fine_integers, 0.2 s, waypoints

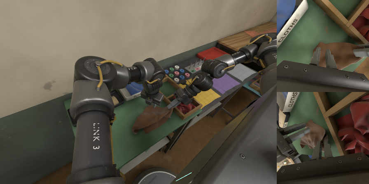R 364 -236 52, 22 55 -80, -26 -76 -60, 9. L 442 -171 36, 4 -21 -98, -93 -37 5, 18. Base. Camera 161 175 615, 52 -43 -74, -60 -80 5
36353,-23646,5198,-24740,4316,-1762,898,44207,-17090,3635,24707,-16633,2219,1800,0,0,0

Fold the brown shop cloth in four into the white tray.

36358,-23627,5182,-24743,4312,-1760,534,44600,-16721,4011,23211,-18257,2144,2199,2,1,1
